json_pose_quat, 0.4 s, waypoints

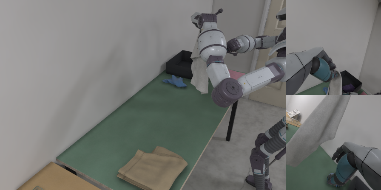R 596 -42 1064, 34 23 -91, 75 52 42, 60, tips 22 18 153, 30 99 155, 6 99 154. L 599 145 1424, 4 -75 -66, -91 25 -34, 0, tips 22 -49 153, 30 -65 155, 6 -62 153. Base. Camera 35 1725 1905, 47 -71 -52, -84 -54 -2
{"right": {"position": [0.596, -0.042, 1.064], "rotation": [0.100, 0.455, 0.865, 0.188], "gripper": 0.060, "thumb": [0.022, 0.018, 0.153], "index": [0.030, 0.099, 0.155], "middle": [0.006, 0.099, 0.154]}, "left": {"position": [0.599, 0.145, 1.424], "rotation": [0.204, 0.499, -0.764, 0.355], "gripper": 0.000, "thumb": [0.022, -0.049, 0.153], "index": [0.030, -0.065, 0.155], "middle": [0.006, -0.062, 0.153]}, "base": [0.000, 0.000, 0.000]}

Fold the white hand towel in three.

{"right": {"gripper": 0.061, "thumb": [0.021, 0.018, 0.153], "index": [0.030, 0.098, 0.154]}, "left": {"thumb": [0.026, -0.084, 0.136], "index": [0.028, -0.038, 0.143], "middle": [0.007, -0.054, 0.149]}}
